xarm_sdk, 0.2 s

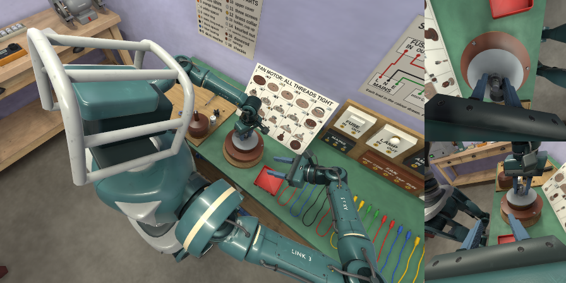R 372 -230 212, -17 85 -50, 98 19 -1, 55. L 452 -43 137, 0 0 -100, -95 31 0, 33. Base. Camera -10 -288 928, 36 37 -85, 67 -74 -3
right.set_servo_cartesian([371.9, -229.9, 212.1, -179.0, -59.9, 100.1])
right.set_gripper_position(425)
left.set_servo_cartesian([451.9, -43.0, 136.5, 179.9, -0.1, -107.9])
left.set_gripper_position(252)
base.move(0.0, 0.0, 0.0)

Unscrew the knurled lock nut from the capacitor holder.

left.set_servo_cartesian([451.8, -43.1, 136.7, 179.9, -0.1, -107.9])
left.set_gripper_position(148)
